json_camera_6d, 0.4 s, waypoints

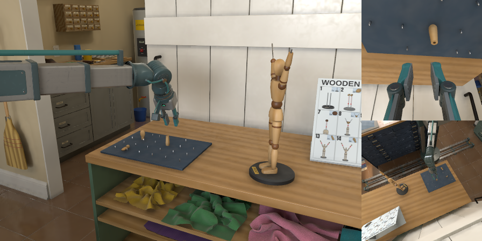R -35 2 1196, 17 67 72, -95 -8 30, 25. Base. Camera 474, -2 -95 -30
{"arm": {"position": [-0.035, 0.002, 1.196], "rotation": [-0.258, 0.734, -0.628, -0.951, -0.080, 0.297], "gripper": 0.025}, "base": [0.000, 0.000, 0.000]}

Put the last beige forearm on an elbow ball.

{"arm": {"position": [-0.052, 0.033, 1.227], "rotation": [-0.259, 0.730, -0.632, -0.952, -0.080, 0.297], "gripper": 0.025}, "base": [0.000, 0.000, 0.000]}
